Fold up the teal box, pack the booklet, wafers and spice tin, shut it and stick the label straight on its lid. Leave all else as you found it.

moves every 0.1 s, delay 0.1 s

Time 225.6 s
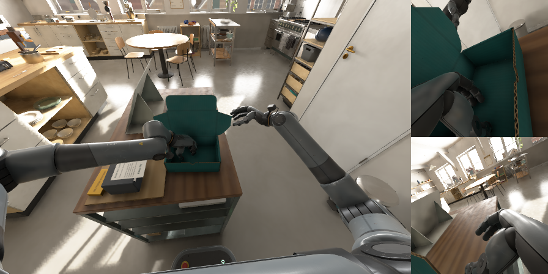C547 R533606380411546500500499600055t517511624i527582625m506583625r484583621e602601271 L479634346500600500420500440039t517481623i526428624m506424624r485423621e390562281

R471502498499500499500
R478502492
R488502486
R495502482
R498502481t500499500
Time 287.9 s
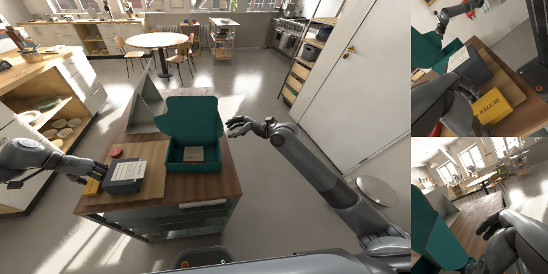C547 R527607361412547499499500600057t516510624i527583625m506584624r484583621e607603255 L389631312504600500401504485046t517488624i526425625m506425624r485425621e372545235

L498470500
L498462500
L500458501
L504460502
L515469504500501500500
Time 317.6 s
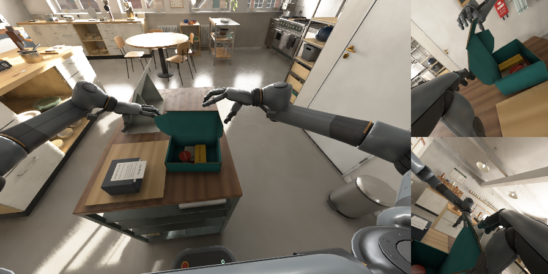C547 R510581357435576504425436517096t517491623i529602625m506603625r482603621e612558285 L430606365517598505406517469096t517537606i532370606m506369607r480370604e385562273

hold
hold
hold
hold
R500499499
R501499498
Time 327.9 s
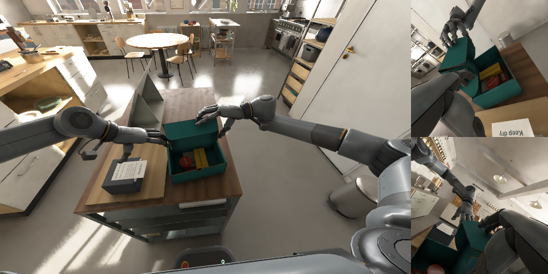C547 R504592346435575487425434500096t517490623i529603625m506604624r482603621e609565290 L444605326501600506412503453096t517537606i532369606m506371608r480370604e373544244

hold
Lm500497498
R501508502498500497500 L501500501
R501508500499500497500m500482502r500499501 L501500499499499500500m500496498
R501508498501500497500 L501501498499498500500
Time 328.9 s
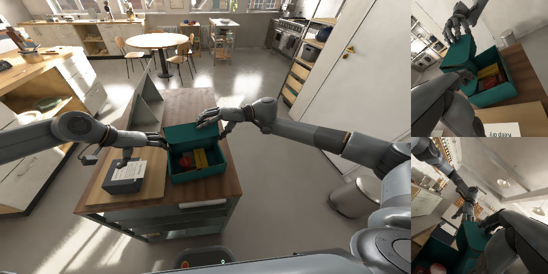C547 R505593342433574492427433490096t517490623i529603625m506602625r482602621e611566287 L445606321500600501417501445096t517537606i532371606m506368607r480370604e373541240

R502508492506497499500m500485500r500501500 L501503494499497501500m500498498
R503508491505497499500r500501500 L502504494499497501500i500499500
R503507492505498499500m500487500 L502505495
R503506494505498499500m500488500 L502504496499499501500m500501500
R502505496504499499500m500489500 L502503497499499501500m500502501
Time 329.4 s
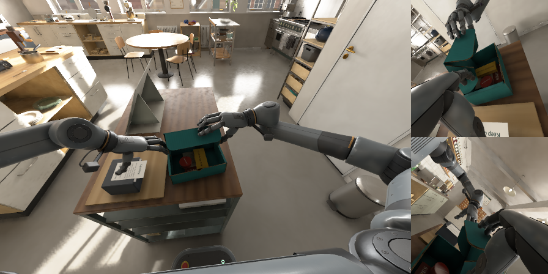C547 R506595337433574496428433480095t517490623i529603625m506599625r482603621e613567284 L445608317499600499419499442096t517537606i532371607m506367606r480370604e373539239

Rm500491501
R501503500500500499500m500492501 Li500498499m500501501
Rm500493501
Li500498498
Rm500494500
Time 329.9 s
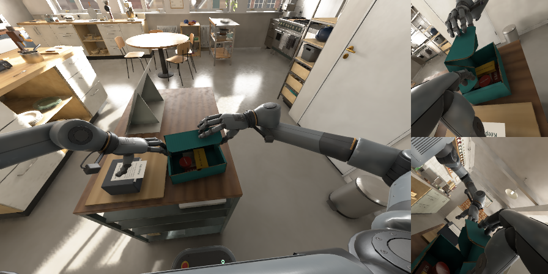C547 R506595337432574497429434478095t517490623i529603625m506599625r482603621e613567283 L445608317498600499419498441096t517537606i532371607m506369607r480370604e373539238

Rm500495500
Rm500496500
Rm500496501
Rm500497501
hold
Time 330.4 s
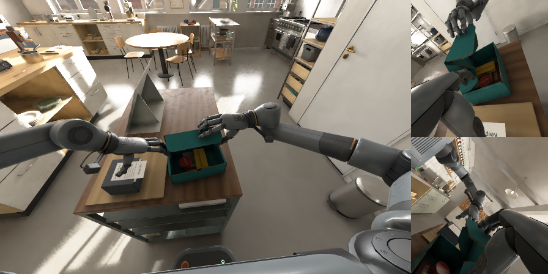C547 R506595337433574497428434478096t517490623i529603625m506601625r482603621e613567283 L445608317498600499419498441096t517537606i532370606m506369607r480370604e373539238

Rm500497501
Rm500497501
R500503500501500499500m500498500 L500501500i500498498
R500504498503499499500 L501502499
R501506495505499500500 L501503497499500501500i500498499
R501508492508499501500m500498501 L501505495
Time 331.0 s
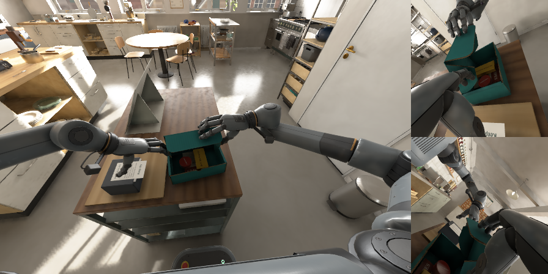C547 R507596335432573500429434474096t517490623i529603625m506602624r482603621e614567282 L446609316498600498419497441096t517537606i532370606m506369607r480370604e373539238

R502509491510498501500 L502505494499500501500
R502510490510498501500 L502506494499501501500
R501510491510498501500 L501506495
R501510492510499501500 L501506496499501501500
R502510493510499502500 L501506496
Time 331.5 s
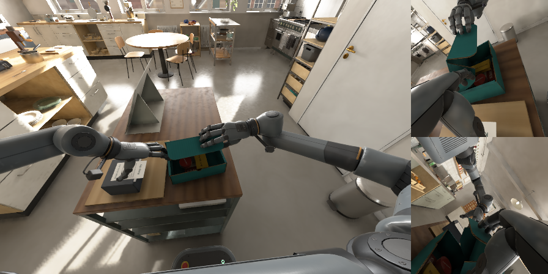C547 R507601331430570510432438461096t517490623i529603625m506603625r482603621e616569277 L446612313496600497419495442096t517537606i532369606m506369607r480370604e373540238

R502510493509499502500 L501507497499501501500
R501509494508499501500m500498500 L501506497499501501500
R501506495507499500500 L501504498i500499500
R501504497505500500500 L500502499
R500502499502500500500 L500501499
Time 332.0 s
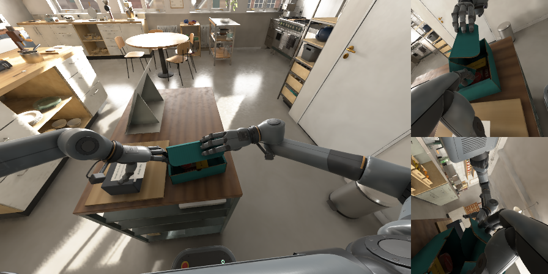C547 R508604329428566519434442452096t517490623i529603625m506603625r482603621e618571273 L446615312495600496418493443096t517537606i532369606m506369607r480370604e373541239

Li500500499
Li500500499
Li500500499
hold
R500501500 L499499502499501501500
R500502500501500500500 L497497504496502500500
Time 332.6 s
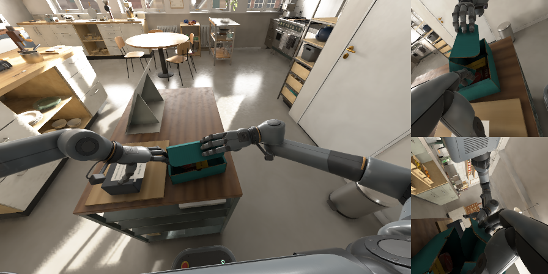C547 R508604329427566519434442452096t517490623i529603625m506603624r482603621e617571273 L446615312494600495418493444096t517537606i532371606m506369607r480370604e373541239

R500503500503500501500 L494494507492502499500
R500504499504500501500 L491491510487503498500e500507515
R500504499504500501500m500498501 L490489513485504497500
R500503500503500500500 L491488515484505497500
R500502500502500500500 L493487515484505496500
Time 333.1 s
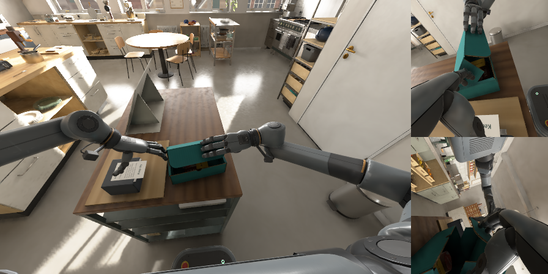C547 R508606328426564522435443449096t517490623i529603624m506604625r482603621e618573272 L442610317497596473414484452096t517537606i532370606m506369607r480370604e374546249

L497486516484504495500i500500501
L500487517485504494500
L501487518485504494500
L503488518485504494500
Rm500498500 L507489518485504494500
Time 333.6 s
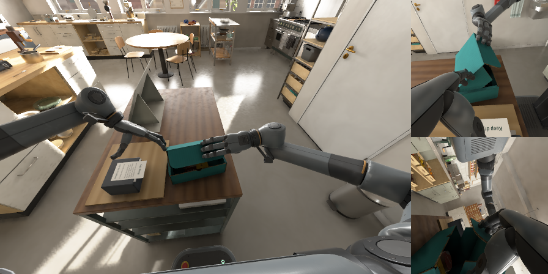C547 R508606328426563523436444448096t517490623i529603624m506604625r482603621e618573271 L442602325504585447409482464096t517537606i532370607m506369607r480370604e380554265

L516492518485504494500
L528496518485504494500
L537499518485503493500
L541501518485503493500
L539502515487503493500
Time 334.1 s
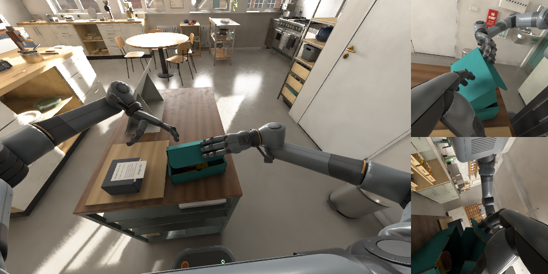C547 R508606328426563523436444448096t517490623i529603624m506604625r482603621e618573271 L457599333509565425404485475096t517537606i532370607m506369607r480370604e396563285

L534504511490503495500
L526506506493502497500
L518507500
L511507497
Ri500499500 L507506497
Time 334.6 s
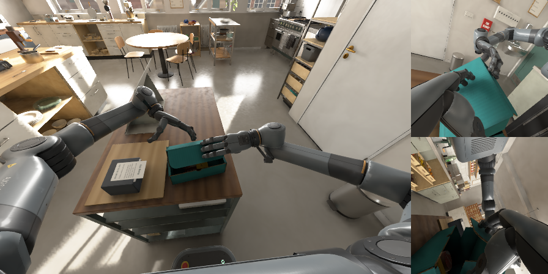C547 R508606328426563523436444448096t517490623i529603624m506604625r482603621e618573271 L470602336509556418403487480096t517537606i532370607m506369607r480370604e406568293

L504504498
L502502499
hold
Ri500502499 L501501500500500500500
Ri500503499
R501500500
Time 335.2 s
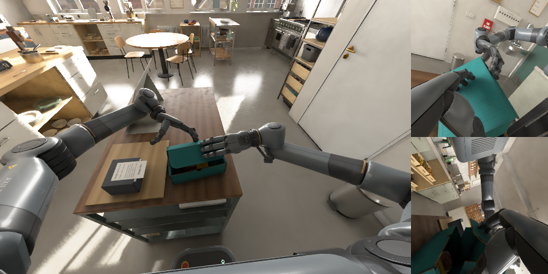C547 R508606328426563523436444448095t517490623i529601625m506603625r482603621e618573272 L471603335511557418403488479096t517537606i532370607m506369607r480369604e406569292

R503499498501500500500i500504498m500499500
R505497496
R508496494502500500500 L500500499r500500501
R509496494503500501500i500504498m500501500
R508497495505500501500
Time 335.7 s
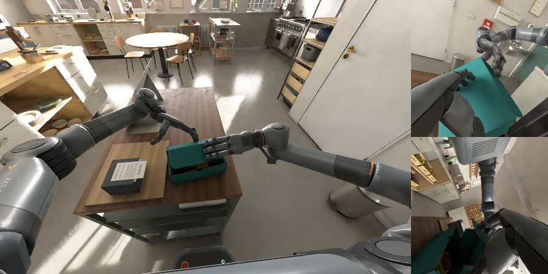C547 R511604326426562525436445447095t517490623i529601625m506602625r482603621e620571268 L471603335511557418403488479096t517537606i532370607m506369607r479369604e406569292

R505500497507500502500 L500501499
R502503500511500503500i500503499
R500506502513500503500 L500501498501501501500
R499507503514500503500
R499508503515500504500 L501501499501500501500
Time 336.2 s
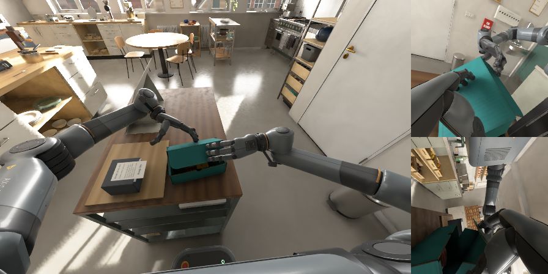C547 R512606327423552536438453436096t517490623i529603625m506603625r482603621e621574264 L471603335510558419403488479096t517537606i532370607m506369607r479368604e406568292

R500507503515500504500 L501501499501500500500
R499507503514500504500 L500501498501500500500
R499506504514500503500 L500501498501501501500r500501500
R499506503514500503500 L500501499501501501500
R499504504514501503500 L500501499502500501500
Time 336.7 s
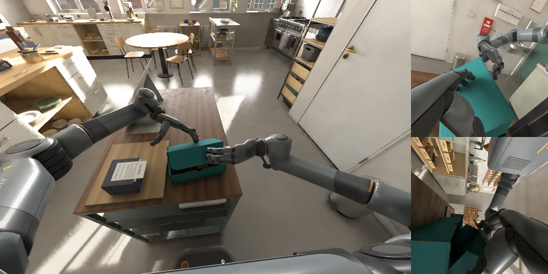C547 R512608329420535548442468426096t517490623i529604624m506603625r482603621e619581261 L471604334510560421403488479096t517537606i532370607m506369607r479369603e405568291

R499504504514501503500 L500502498502500501500r500502501
R498504504514500503500 L500501498502500501500
R498504504513500503500 L500501498
R499503503510500503500i500499500 L500501499501500500500
R499502502507500502500
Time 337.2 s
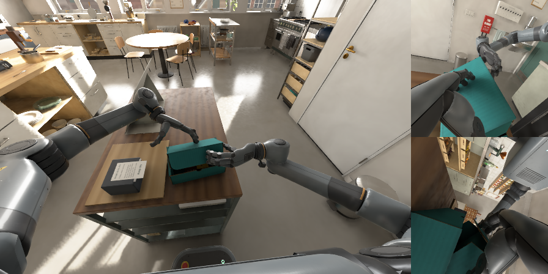C547 R511609331418518554443482420096t517490623i529604624m506603625r482603621e617587258 L471604334510563423403488478096t517537606i532370607m506369607r480370604e403568290

L500501499
Lr500501501
hold
Ri500502499
L500501499501501501500
R500502501502501500500 L501502498502501501500
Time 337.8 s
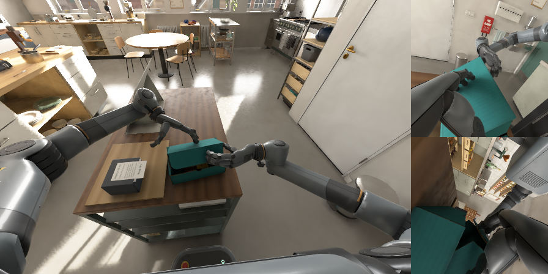C547 R511609331418516555443484419096t517490623i529602625m506603625r482603621e617588258 L472604334510564424403488478096t517537606i532370607m506368607r479369604e403568290

R500503500505501501500i500503498 L501503497504501502500
R500504500507500501500i500504498 L501504495506501502500
R500504501507500502500 L501505495507500503500
R500505501507500502500i500504498 L502506494507500503500m500501501
R500504500506500501500i500504498 L501506495507501503500
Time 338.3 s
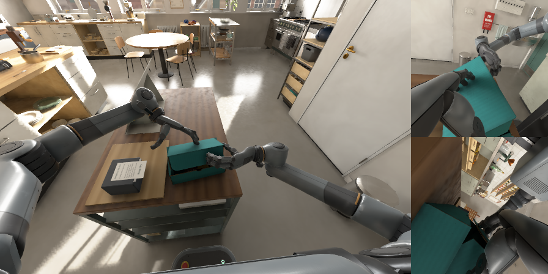C547 R512611331418507556443491418096t517490623i529604624m506603625r482603621e615591256 L472606332508573432404488476096t517537606i532370607m506368607r480370604e399566288

R500504499504501501500i500504498 L501506495506501503500r500500501
R500504499503501501500 L501506495506501503500m500501502
R500504499i500503498 L501506495506501503500r500499500
R500503499501500500500i500503498 L501506496505501503500
R500503499 L501506497504501502500m500502502
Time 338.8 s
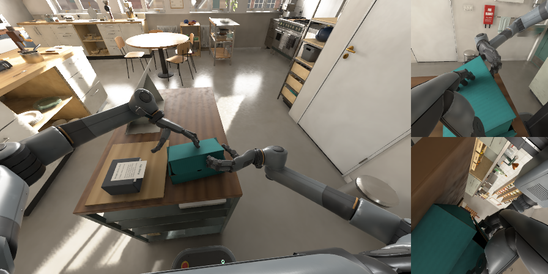C547 R512613330418504557443495418096t517490623i529606623m506603625r482603621e615593255 L472608331505581442404488475096t517537606i532370607m506368607r479369605e395564285

L501504498503501502500
Lm500502501
Ri500502499
L500503499
Ri500501499
Ri500501499 L500502499498500501500
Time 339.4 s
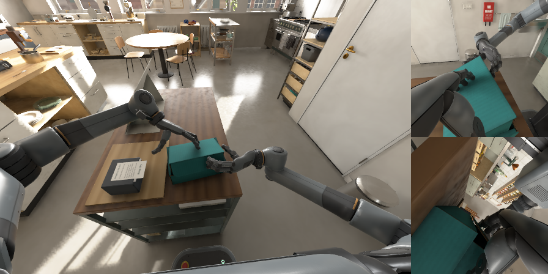C547 R512613330418504556443495418096t517490623i529606623m506603625r482603621e615593255 L473609330505583444404489475096t517537606i532370607m506368607r479369604e394564284

R500499501i500501499 L500500501496500501500
R499498502i500501499 L500499502494501500500
R499497503i500501499 L499497503493501499500
R499497503501500501500i500501499 L499497503492500499500r500501500
R499498504503501501500i500501499 L499497503493500499500
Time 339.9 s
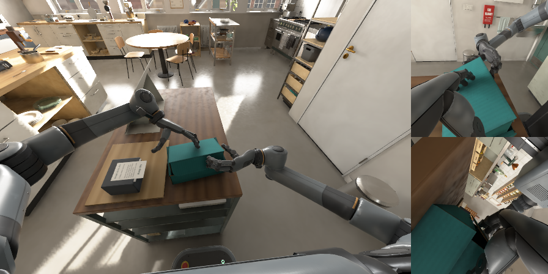C547 R511612330417503556444495417096t517490623i529606623m506603625r482603621e615593255 L472608331506577437404488476096t517537606i532370607m506370608r479369604e397565286

R499499505504501501500i500501499 L499498502r500501500
R499500505505500501500i500501499 L500499501498501500500m500500499
R498500505505500501500i500501499 Lm500499499
R498500504504501501500
R499500504 Lr500502501
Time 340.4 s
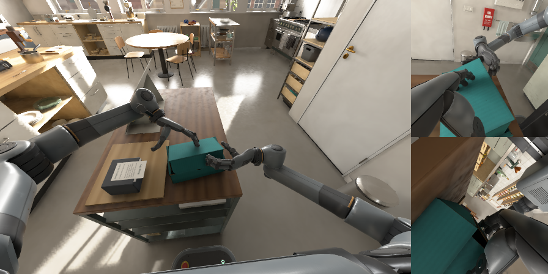C547 R511612332417497556444500417096t517490623i529606623m506603625r482603621e613595256 L472607332507575434404488477096t517537606i532370607m506369608r479369603e398566287

Ri500501499
hold
Ri500500499
Ri500500499
Ri500500499
R499502501 Lr500502502
L500502499
R499503502i500501499 L500503498500500501500
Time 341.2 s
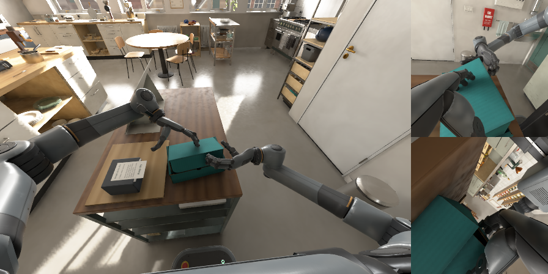C547 R511612333418496557443500418096t517490623i529605624m506603625r482603621e613595256 L472607332507575434404488476096t517537606i532370607m506369607r479369603e398566287

R499503503i500501499
R499504503i500501499 L500503498500501501500
R500504502i500501499 L501504498501501501500
R500504501i500501499 L501504498501501501500r500503503
R500503501i500501499 L500504498501501501500
